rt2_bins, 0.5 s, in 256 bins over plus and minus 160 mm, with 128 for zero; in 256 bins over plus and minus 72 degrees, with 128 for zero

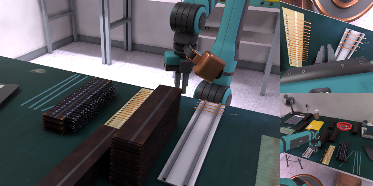R 382 -71 67, 0 -1 -100, -43 90 -1, 10. Camera 1165 100 470, -82 -33 -47, -37 93 1

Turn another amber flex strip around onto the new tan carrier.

0 108 191 108 128 128 214 232
